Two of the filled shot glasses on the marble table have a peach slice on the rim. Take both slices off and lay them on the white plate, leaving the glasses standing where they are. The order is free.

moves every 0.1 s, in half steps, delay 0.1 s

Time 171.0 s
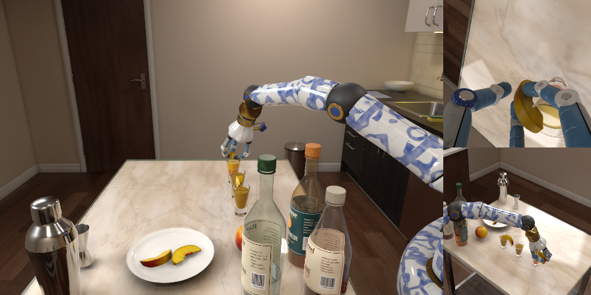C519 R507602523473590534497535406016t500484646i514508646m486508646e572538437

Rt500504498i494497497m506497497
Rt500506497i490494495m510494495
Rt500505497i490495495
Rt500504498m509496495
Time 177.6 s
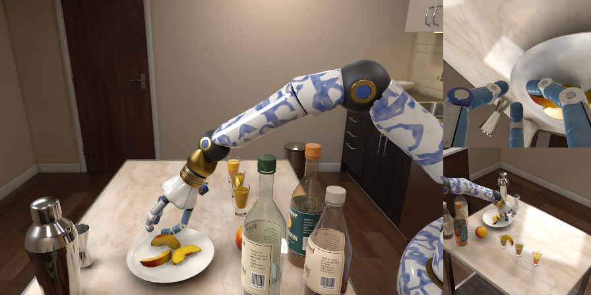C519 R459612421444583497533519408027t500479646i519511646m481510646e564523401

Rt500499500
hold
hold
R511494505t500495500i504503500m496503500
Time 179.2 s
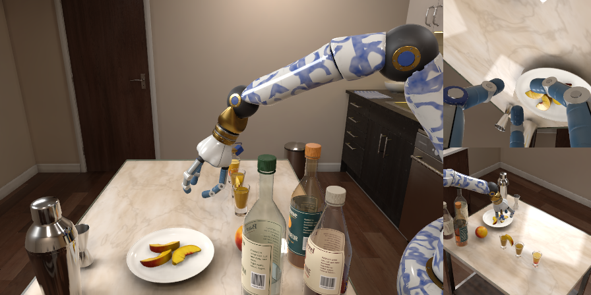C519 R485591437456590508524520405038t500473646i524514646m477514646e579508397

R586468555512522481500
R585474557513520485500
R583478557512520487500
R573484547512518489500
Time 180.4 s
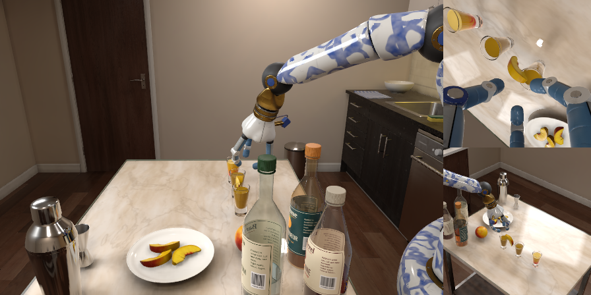C519 R516582458476592531504533406038t500473646i524514646m477514646e594500393

R498506506500502500500
R494516513
R488528519501504498500
R486536525501506498500
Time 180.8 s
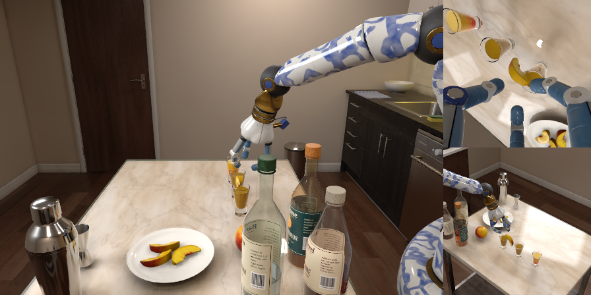C519 R515584460477592531503533406038t500473646i524514646m477514646e592501394

R486538525500506500500
R488536526500504500500
R492532520500502500500
R493528515500502500500
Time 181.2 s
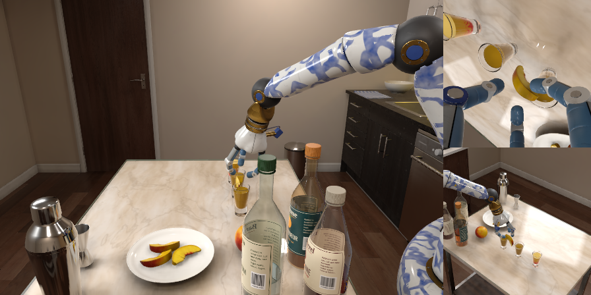C519 R512592465479593532500532405038t500473646i524514646m477514646e584505396

R497526511
R499526510t500502500i498499500m502499500
R501524509t500505500i496498500m504498500
R500518506
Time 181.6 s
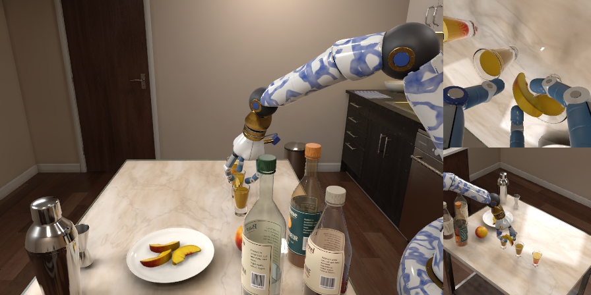C519 R512598468479593532500532405037t500474646i523513646m477513646e581508399

R499510504t500501499i498498499m502499499
Rt500505498i493496497m507496497
Rt500501500i499499500m501499500
Rt500504500i496498499m504497499
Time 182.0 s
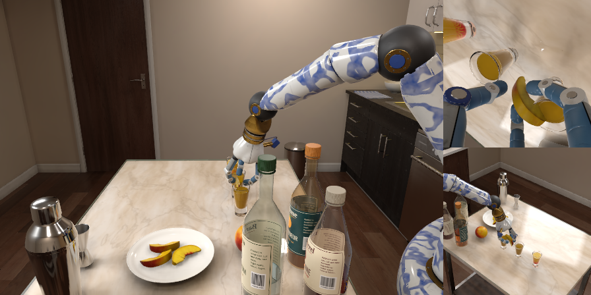C519 R512600469479593532500532405025t500479645i518510645m483510645e580509400

Rt500501502i500500502m500500502
Rt500506501i494497501m505497501
Rt500501500i501500500m499500500
Rt500505498i494497498m506497498
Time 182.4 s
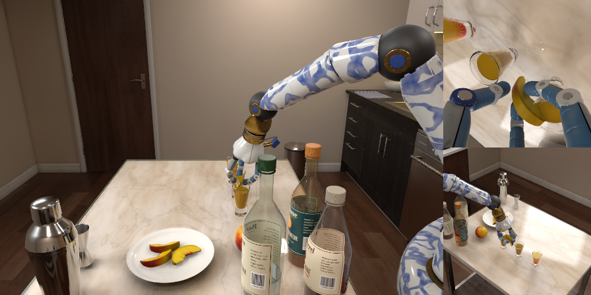C519 R512600469479592532500532405019t500483647i515509647m484509647e580508400

Rt500508496i491494495m510494495
Rt500509497i489494495m511494495
Rt500506498
Rt500503499
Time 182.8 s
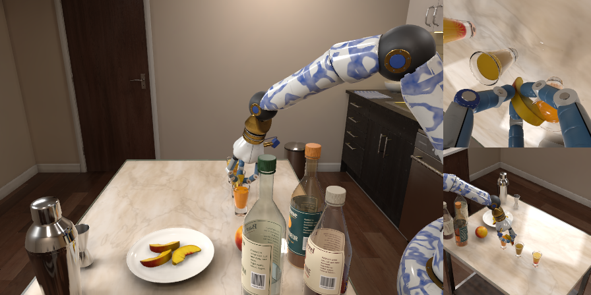C519 R512600469479592532500532405010t500489644i513506645m487506645e580508400

R500496500
R500490500
R500484500
R500478500e503496490
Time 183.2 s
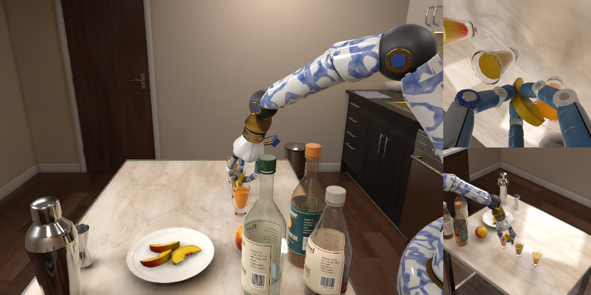C519 R512599469479592532500532405009t500489644i512506645m488505644e580508399

R499472502
R501468504
R500460508m508498497
R500454506
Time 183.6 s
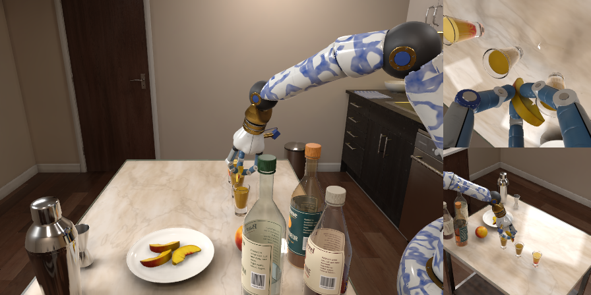C519 R512593469479592532500532405009t500489644i512506645m488505644e581507398

R499456502
R500464500
R500478500
hold
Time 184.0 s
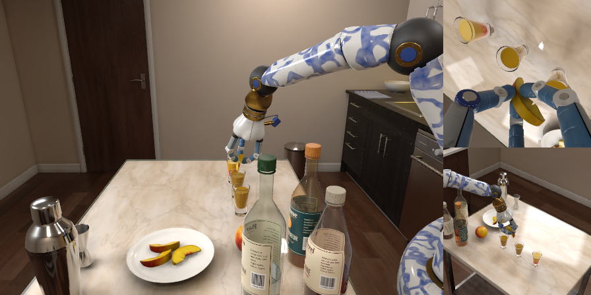C519 R512584470479592532500532405009t500489644i512506645m488505645e584506398

hold
hold
R491498489499498502500
R483496474497494503500
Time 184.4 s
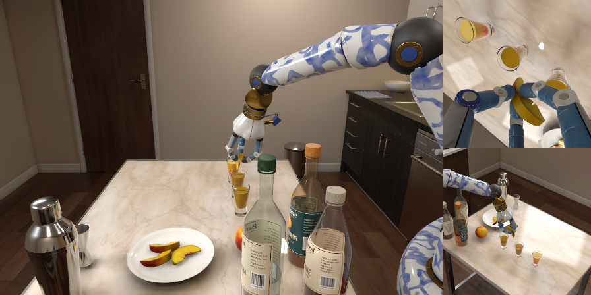C519 R512584470479592532500532405009t500489644i512506645m488505645e584506398

R472496456494490505500t500503498
R463496443492486506500
R453500429489482507500
R445504419489480509500
